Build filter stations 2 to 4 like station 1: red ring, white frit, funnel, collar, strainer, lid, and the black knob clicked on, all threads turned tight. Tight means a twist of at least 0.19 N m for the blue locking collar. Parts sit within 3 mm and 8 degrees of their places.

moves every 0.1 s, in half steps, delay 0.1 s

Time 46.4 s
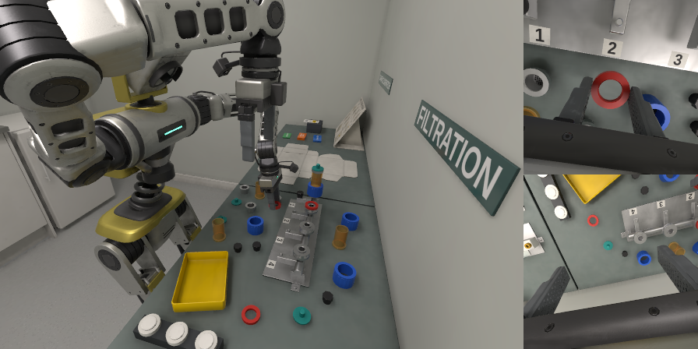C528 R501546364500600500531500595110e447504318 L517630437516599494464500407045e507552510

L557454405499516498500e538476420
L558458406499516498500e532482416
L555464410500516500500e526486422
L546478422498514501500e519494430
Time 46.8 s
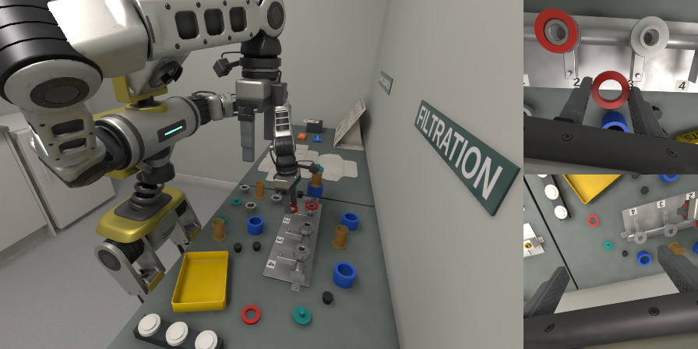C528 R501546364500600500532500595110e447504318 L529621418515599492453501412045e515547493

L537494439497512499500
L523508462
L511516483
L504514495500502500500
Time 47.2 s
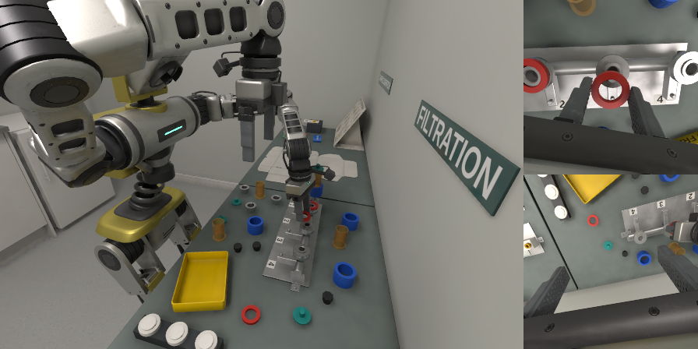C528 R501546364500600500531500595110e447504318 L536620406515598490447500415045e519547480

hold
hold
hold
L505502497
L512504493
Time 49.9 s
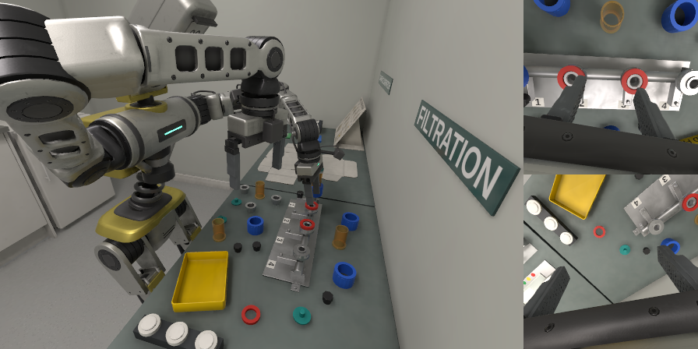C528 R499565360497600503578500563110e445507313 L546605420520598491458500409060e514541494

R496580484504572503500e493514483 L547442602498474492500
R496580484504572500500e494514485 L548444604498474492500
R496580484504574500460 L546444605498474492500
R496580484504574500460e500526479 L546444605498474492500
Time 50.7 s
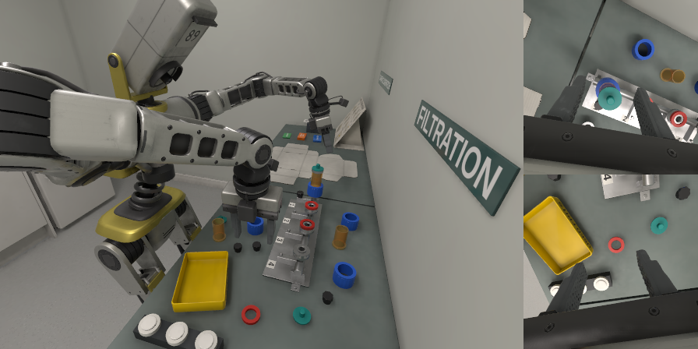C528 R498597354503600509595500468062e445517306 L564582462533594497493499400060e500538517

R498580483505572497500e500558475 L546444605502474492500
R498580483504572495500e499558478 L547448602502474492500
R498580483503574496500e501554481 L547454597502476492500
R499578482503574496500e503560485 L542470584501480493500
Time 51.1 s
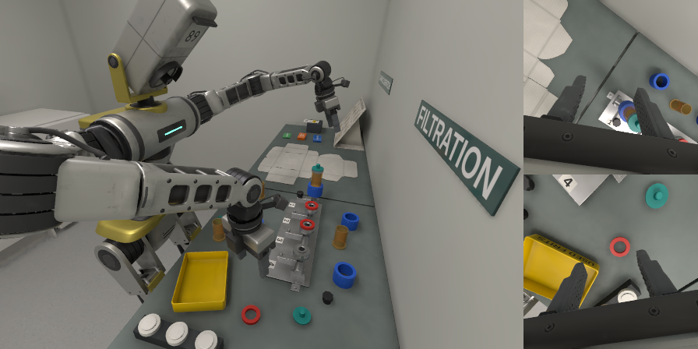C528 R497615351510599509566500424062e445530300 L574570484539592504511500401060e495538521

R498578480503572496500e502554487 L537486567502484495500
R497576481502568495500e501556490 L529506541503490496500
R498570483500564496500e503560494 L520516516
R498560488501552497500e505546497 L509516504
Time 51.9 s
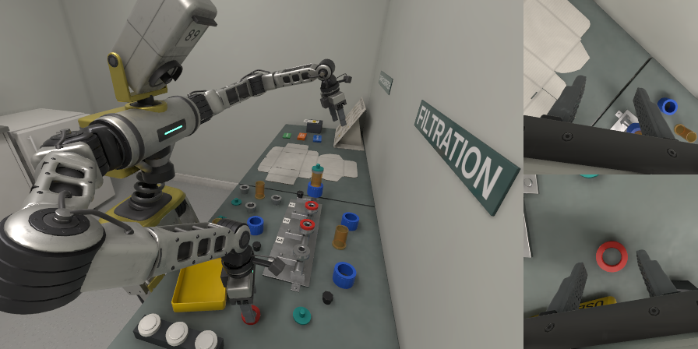C528 R497640345517599500497500400062e447550297 L581570497541591509520500402060e495537521

hold
R500500500
hold
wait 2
R500516500499502498500
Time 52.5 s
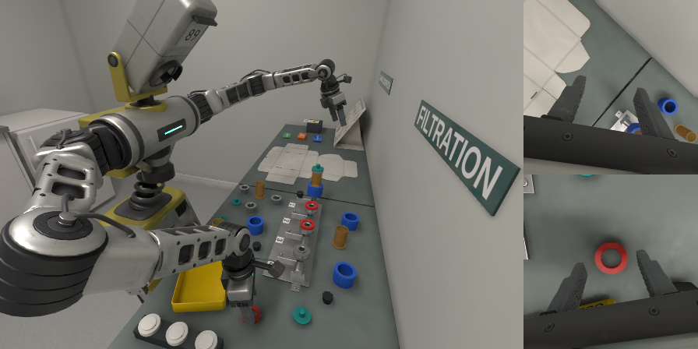C528 R497641345517599500496500400062e447551297 L581570497541591509520500402060e495537521

R498532501
R498536501
R500526500
R500514500
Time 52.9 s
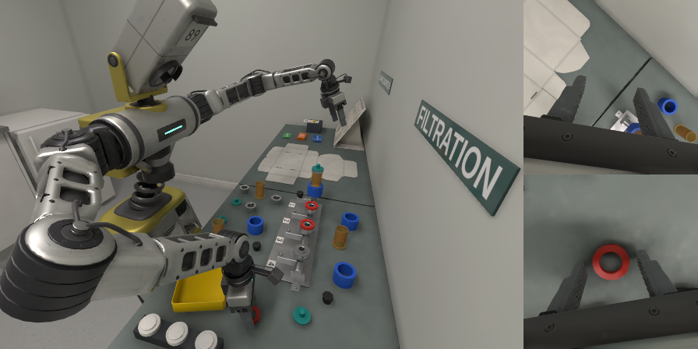C528 R497647345518598499495500400062e448554298 L581570497541591509520500402060e495537521

R500506500
R500502500
hold
R500500500500500500477
hold
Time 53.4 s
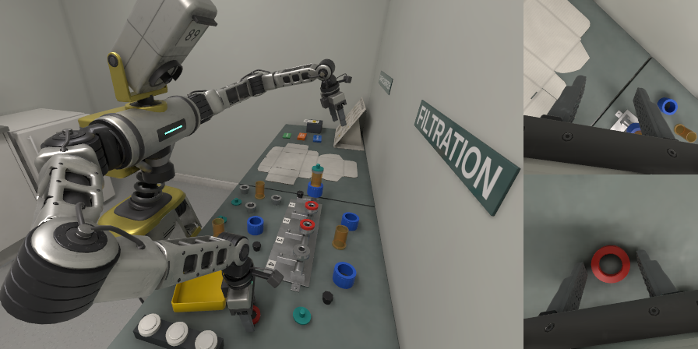C528 R496648345518598499495500400062e449555298 L581570497541591509520500402060e495537521

hold
hold
hold
R500500500500500500493
R500500500500500500504
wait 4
R501480502
R505458504
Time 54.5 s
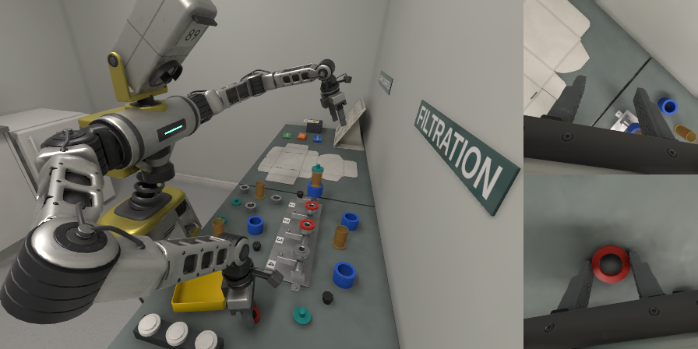C528 R496648345518598499495500400045e449555298 L581570497541591509520500402060e495537521

R516436516e507464505 Le500502500
R532426533e525460516
R550426553e548460533
R562434566
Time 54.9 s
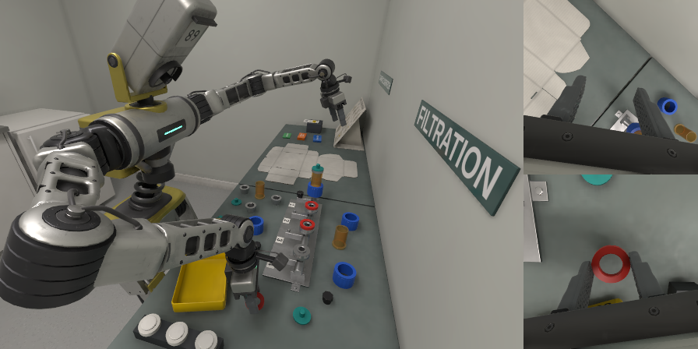C528 R500636348518598499495500400045e450549299 L581570497541591509520500402060e495538521

R570442573
R572450577
R571458575
R568466570
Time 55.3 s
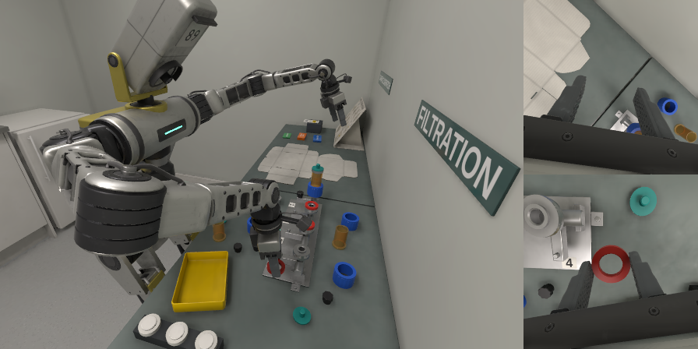C528 R514624364518598499495500400045e464543311 L581570497541591509520500402060e495537521

R558478559
R544492547
R527508528
R514516513
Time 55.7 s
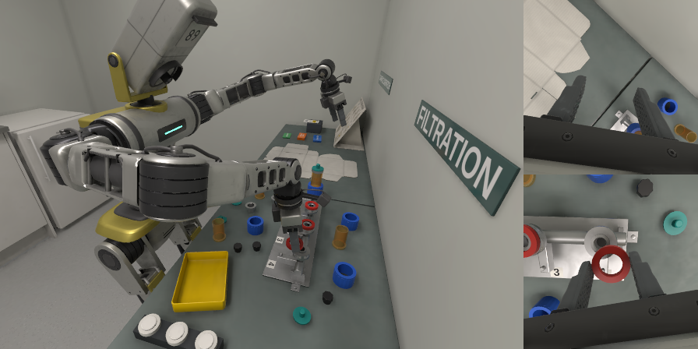C528 R526619377517598499495500400045e474543323 L581570497541591509520500402060e495537521

R504514503
hold
hold
hold
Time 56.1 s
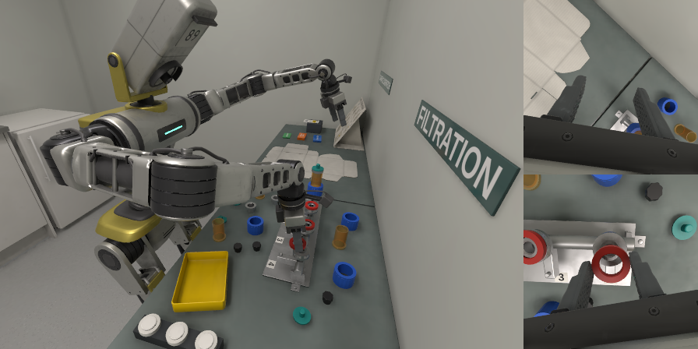C528 R527621378518598499495500400045e475545325 L581570497541591509520500402060e495537521

R507502501
R515504498
R515506498
R511508499
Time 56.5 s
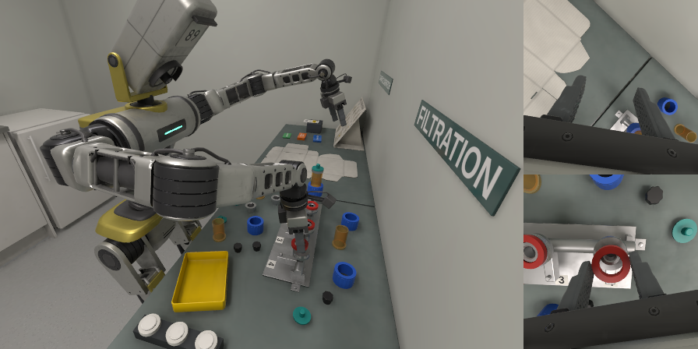C528 R530622378518598499495500400045e476546326 L581570497541591509520500402060e495537521

R507510501
R503512501
R502514499
R500514500
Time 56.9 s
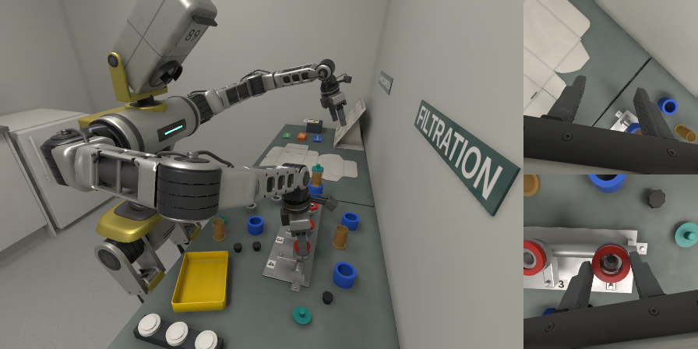C528 R531624378518598499495500400045e476547327 L581570497541591509520500402060e495537521

R500510500
hold
hold
hold
R500500500500500500515
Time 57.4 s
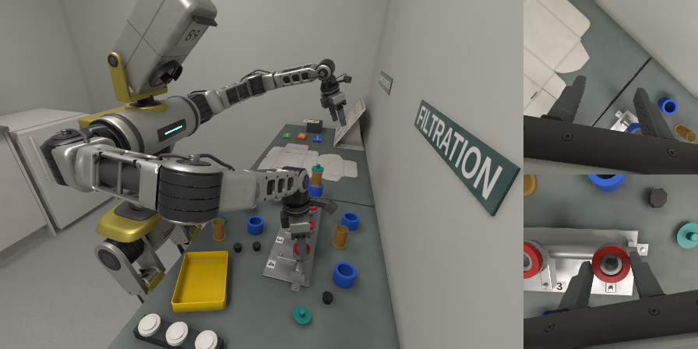C528 R531626378518598499495500400045e476548327 L581570497541591509520500402060e495537521

hold
hold
hold
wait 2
R497478499500498500500
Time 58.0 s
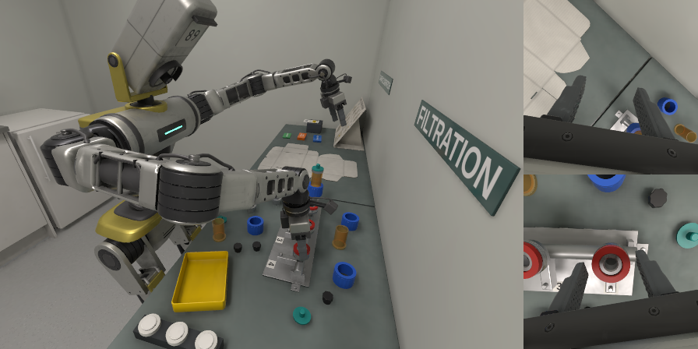C528 R531626378518598499495500400060e476548327 L581570497541591509520500402060e495537521

R495456498500492500500e493470492
R482448492501476497500
R466456484500460496500
R451472477502442495500
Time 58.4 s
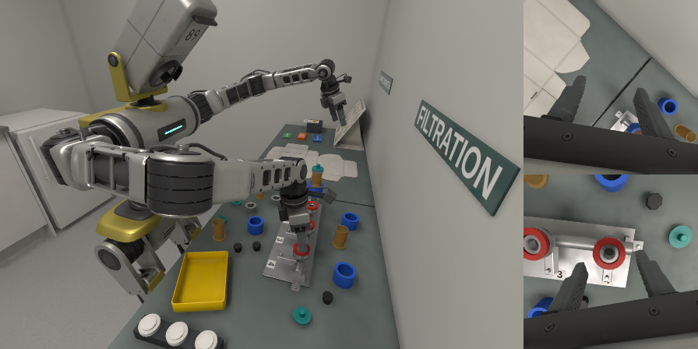C528 R528618377519598501507500400060e474543324 L581570497541591509520500402060e495537521

R443490475502430495500
R434504472503426494500
R434508472503426494500
R433510473503424494500
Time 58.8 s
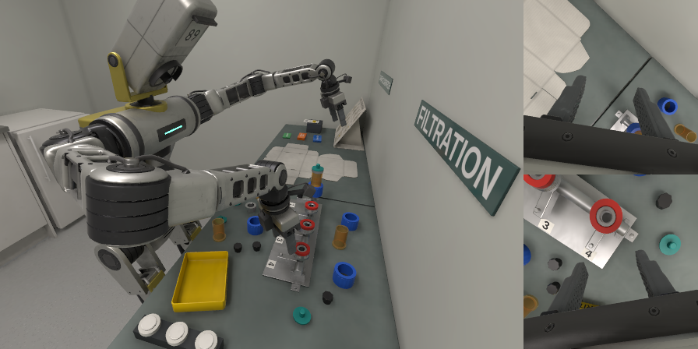C528 R515616371520597513554500416060e464542311 L581570497541591509520500402060e495537521

R433512473504424495500e435510449
R433512473505424497500
R431510474506424499500
R430510472508422498500
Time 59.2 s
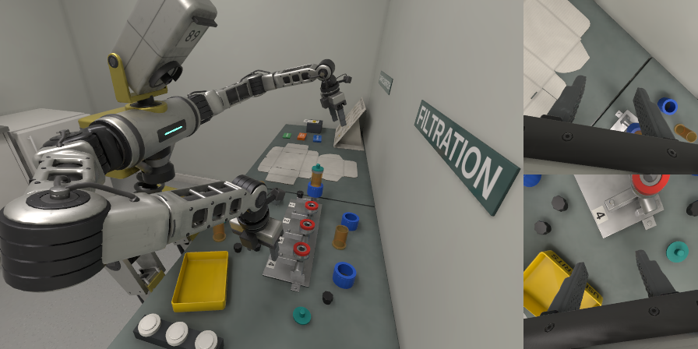C528 R501618365513596526590500457060e450545299 L581570497541591509520500402060e495538521

R429512471508422498500
R428512469507422501500
R428510469507422501500
R428510469507424501500e467508491
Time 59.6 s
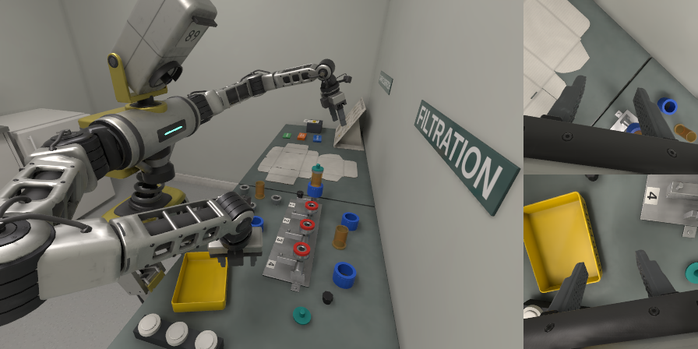C528 R486620359496594535599500512060e438549293 L581570497541591509520500402060e495538521

R427510467506424503500e472502490
R429510466505424504500e481504494
R428510464506422506500e484504495
R428512464506422506500e486504496
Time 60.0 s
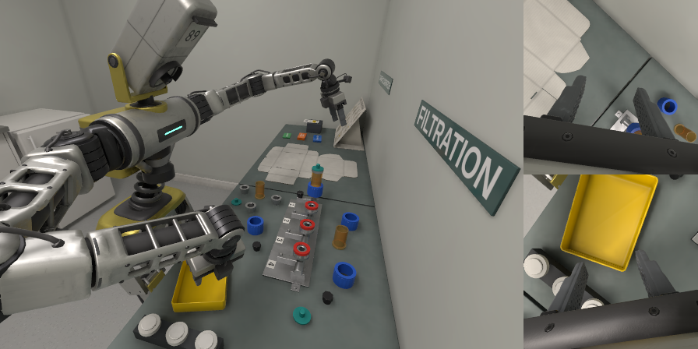C528 R471622352475592531578500563060e432551291 L581570497541591509520500402060e495538521

R430510463504424507500
R429510462504424507500
R430510461502424508500
R432512460502426508500
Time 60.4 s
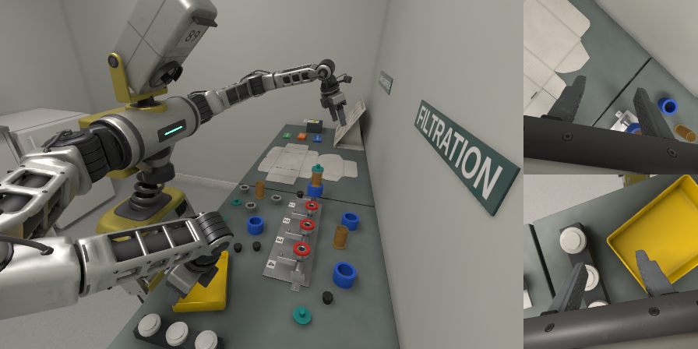C528 R456624343457589515532500595060e429552290 L581570497541591509520500402060e495538521

R436516462499430507500
R440522467498442505500e489500497
R450526475500456504500e491504500
R465526483499474503500
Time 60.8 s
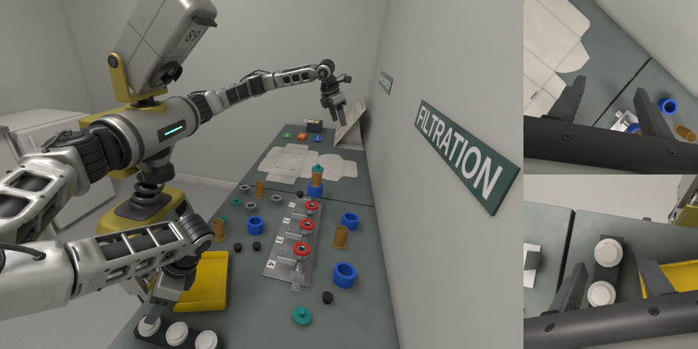C528 R443628336451587493486500599060e426553289 L581570497541591509520500402060e495538521

R477524492
R489516497500498500500
hold
hold
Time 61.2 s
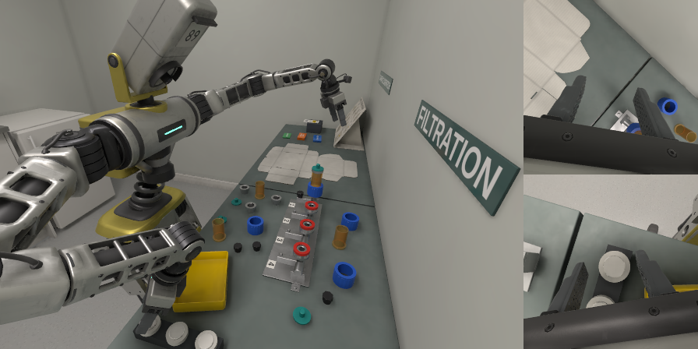C528 R438632334451587489478500598060e424555289 L581570497541591509520500402060e495538521

hold
R503520501
R503538501
R501540502
R500530500
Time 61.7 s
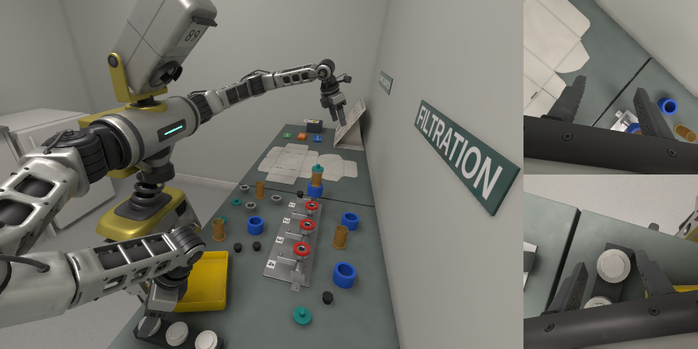C528 R439636334451587489478500598060e426556289 L581570497541591509520500402060e495538521

R500518500
R500508500
hold
hold
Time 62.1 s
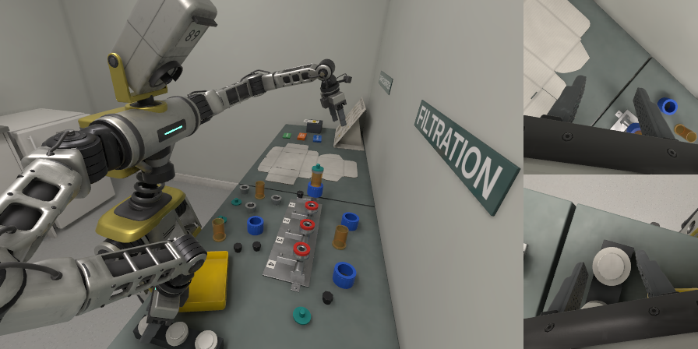C528 R439641334451587489478500598060e427558290 L581570497541591509520500402060e495538521

R500500500500500500479
hold
hold
hold
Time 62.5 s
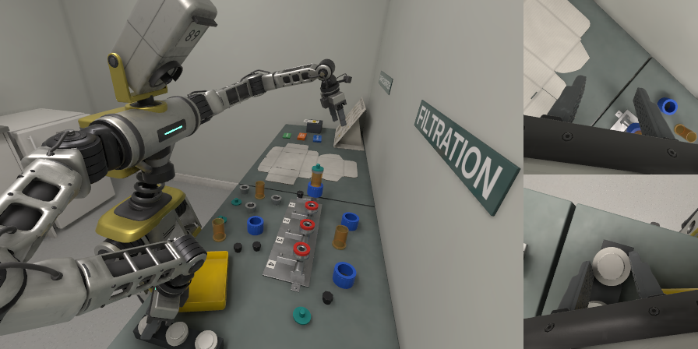C528 R439641334451587489478500598045e427558290 L581570497541591509520500402060e495538521

hold
R500500500500500500494
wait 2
R500478500
R501452502
R508432507500506500500
R519426517499512503500
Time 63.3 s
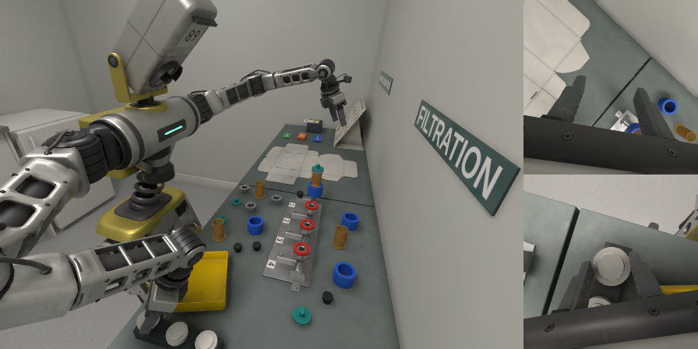C528 R439634334452587489478500598045e425556289 L581570497541591509520500402060e495538521

R538434536499526503500
R559450557500540500500e552478512 Le502500499
R573468570500550500500e567484518
R579480573500554500500e566494521
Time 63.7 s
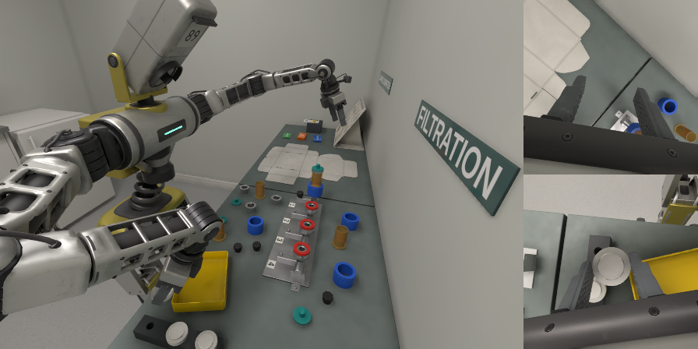C528 R450621345450587502506501600045e434551291 L581570497541591509520501402060e495538521

R581488576502556499500e565500526
R581490576502556499500e556500524
R583492575502554499500e557500528
R584492574502554499500
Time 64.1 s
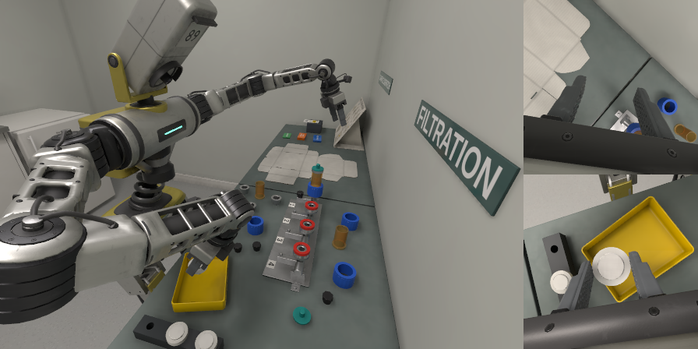C528 R465619360454586520540501592045e444551296 L581569497541591509520500402060e495538521

R587492575502556499500
R584492574500556500500
R586490574499556498500
R586490574501556497500e543494536
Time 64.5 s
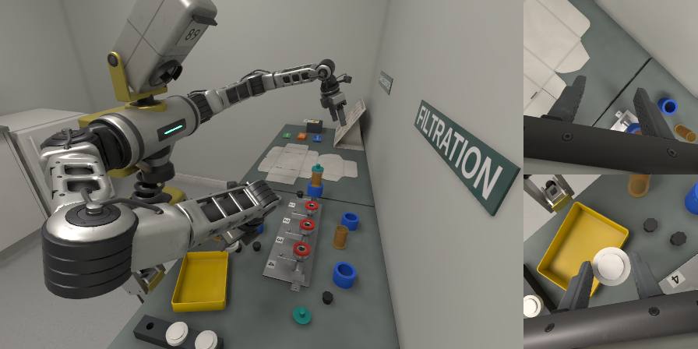C528 R483617376465586536573501569045e455551302 L581570497541591509520500402060e495537521

R588490573501556497500e544492538 Le499496498
R589492570499554498500e543492540
R589490570502554499500e543488545
R587492571502556499500e544490551
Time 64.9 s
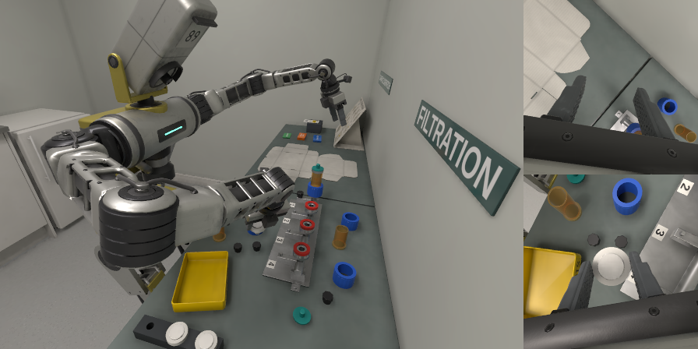C528 R501614392482587547594501535045e465550311 L581569497541591509520500402060e495537521

R589492570499556498500e541484553
R590490567499556498500
R589490565499556498500
R589490565499554498500
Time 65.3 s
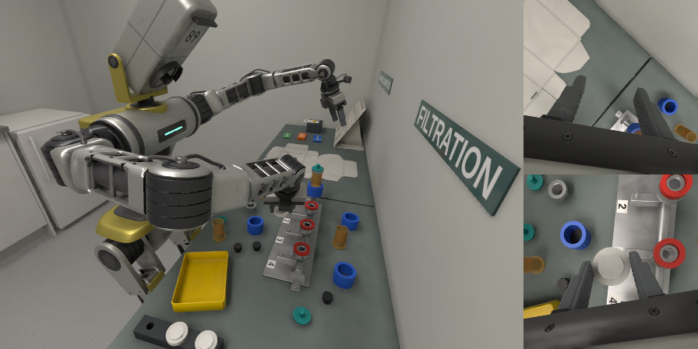C528 R522612409505587550599501489045e476546327 L581570497541591509520500402060e495537521

R587494566499552498500
R585498563499552498500
R574506555499544498500
R560512547501534497500
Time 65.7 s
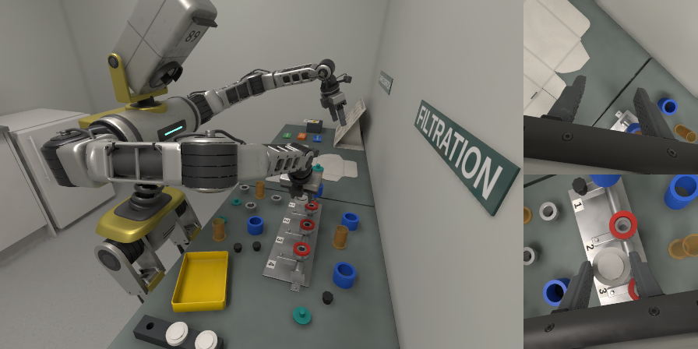C528 R537611421520587545591501458045e481543340 L581570497541591509520500402060e495537521

R541520532499520498500
R523522517499510498500
R510516506
hold
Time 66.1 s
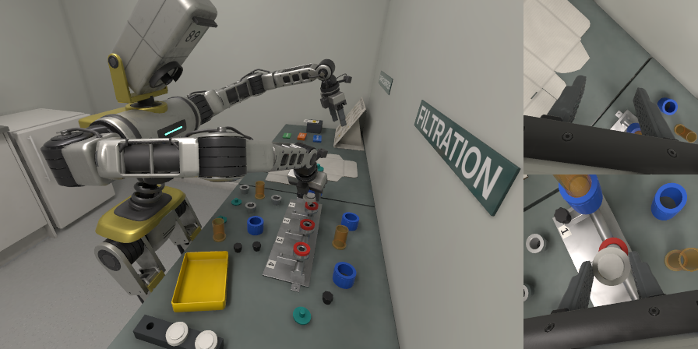C528 R544615428527587543584501446045e484546353 L581570497541591509520500402060e495537521

hold
hold
R506502511
R511504519
R512508521
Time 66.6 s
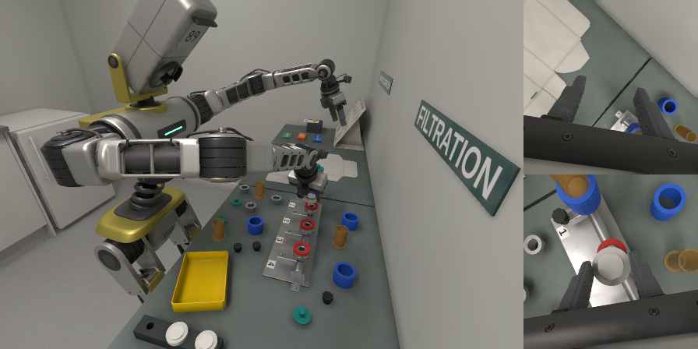C528 R545615429527587543585500447045e485547355 L581570497541591509520500402060e495537521

R509508513
R507508508
R503510505
R501516502
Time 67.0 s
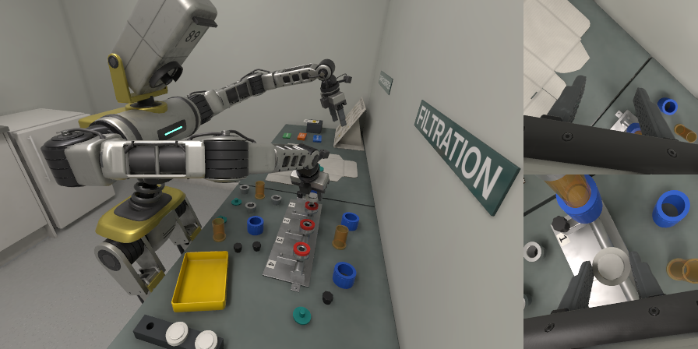C528 R547617431527587542584500446045e485549358 L581570497541591509520500402060e495537521

R500522500
R500524500
R500522500
R500514500
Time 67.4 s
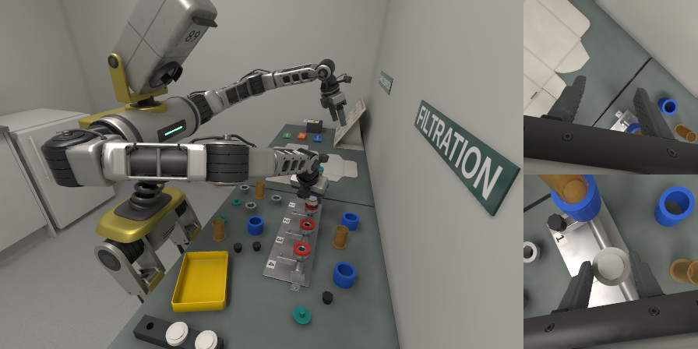C528 R547621432527587542584500446045e485552359 L581570497541591509520500402060e495537521

hold
hold
R500500500500500500515
hold
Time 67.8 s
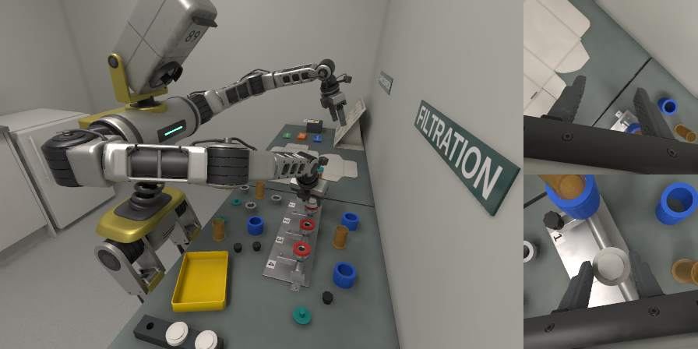C528 R547623432527587542584500446050e485553359 L581570497541591509520500402060e495537521

hold
hold
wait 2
R491482489
R482464476498502501500
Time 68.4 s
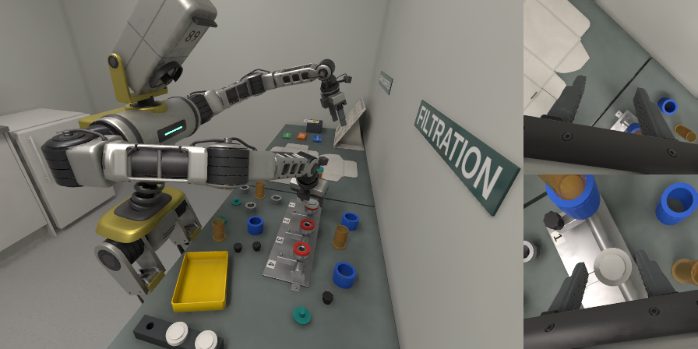C528 R547623432527587542584500447060e485553359 L581570497541591509520500402060e495537521

R466458450493508504500e490432453
R445466430490516508500
R432480414485522510500
R425496409484524513500
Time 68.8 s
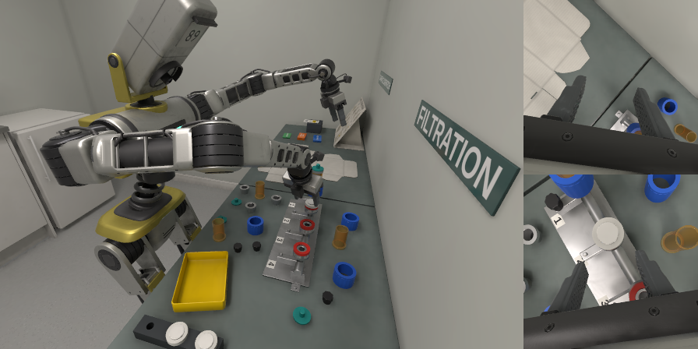C528 R538615420527589536580500440060e483540349 L581570497541591509520500402060e495537521

R422508408484526516500
R419514407483528519500
R418516406484528520500e469450469
R418516406484528520503e468458467
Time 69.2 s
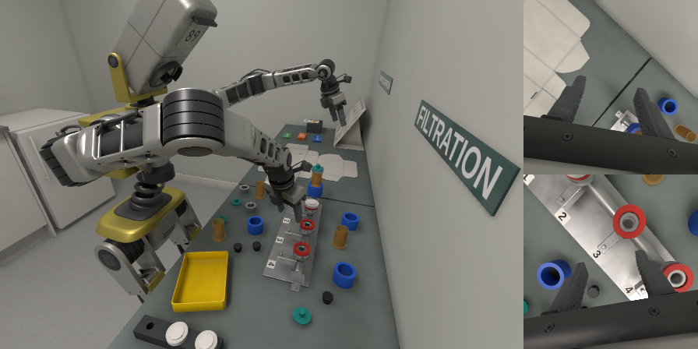C528 R522616400522595520567500426060e477527339 L581570497541591509520500402060e495537521

R418514408486528519500e467468461
R418514408487530521500e467496440
R418514408487530523500e465520424
R418516408487528523500e461532417
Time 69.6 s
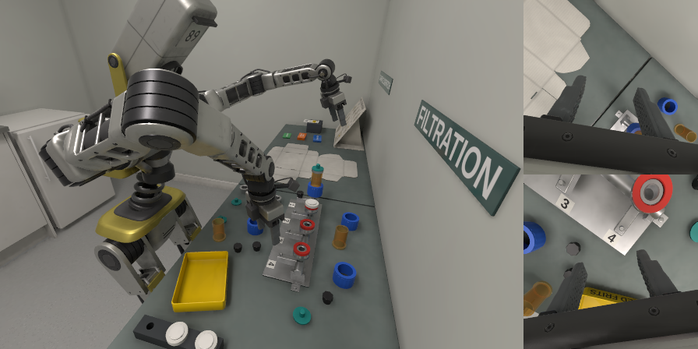C528 R505619381511599507550500413063e470521330 L581570497541591509520500402060e495537521

R416516409489528522500e453540414
R417514411492528523500e442550411
R417514411492528523500e434552418
R417514411493528524500e428552428
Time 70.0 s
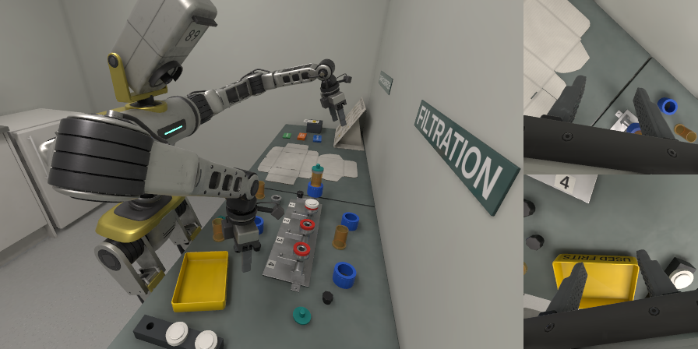C528 R488622361496600499531501405063e460529311 L581570497541591509520500402060e495537521

R416512414493528524500e416550430
R416512414496528525500e410548440
R418516417497526524500e406548449
R421520423498524522500e404548459
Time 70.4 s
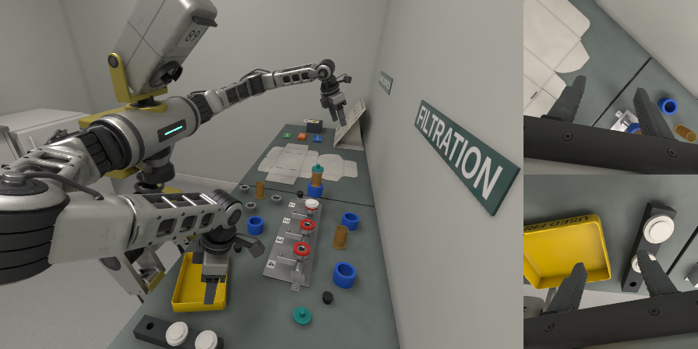C528 R470624343478598498511500401063e442539296 L581570497541591509520500402060e495537521

R432524435498522517500e419542474
R445528450499516514500e441528484
R464530472499508510500e468524492
R481528490e489520497
